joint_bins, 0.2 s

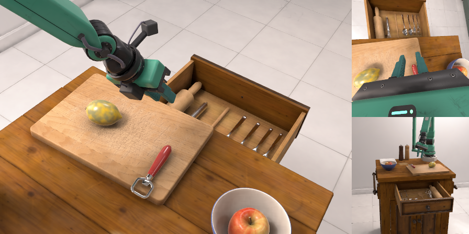R joints -17 7 130 6 -37, 435 134 1043, 58 18 -80, 69 -62 37, 28. Camera 302 -461 1607, 19 67 -72, 98 -19 8

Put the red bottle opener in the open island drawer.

142 125 139 134 114 64
